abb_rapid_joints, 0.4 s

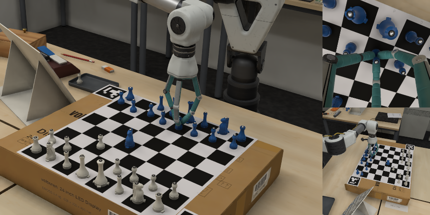R joints 109 27 -102 104 99 -82 7, 594 -37 129, 0 0 -100, 36 93 0, 6, tips 0 -10 199, 8 5 199, -8 5 199. Torso joints 254. Base. Camera 1760 398 815, -82 -35 -46, -41 91 4
MoveAbsJ [109.4,27.1,-101.8,104.4,98.9,-81.8,6.7], vmax, fine, tool0;
g_MoveTo 6.3;
Set_thumb [0.0,-9.5,199.2];
Set_index [8.2,4.9,199.2];
Set_middle [-8.2,4.9,199.2];
Set_torso [254.3];
Set_base [0.0,0.0,0.0];

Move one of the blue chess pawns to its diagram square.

MoveAbsJ [110.4,27.2,-100.8,104.2,100.2,-83.0,6.5], vmax, fine, tool0;
g_MoveTo 0.0;
Set_thumb [0.0,-5.6,198.2];
Set_index [3.3,1.9,197.3];
Set_middle [-3.3,1.9,197.3];
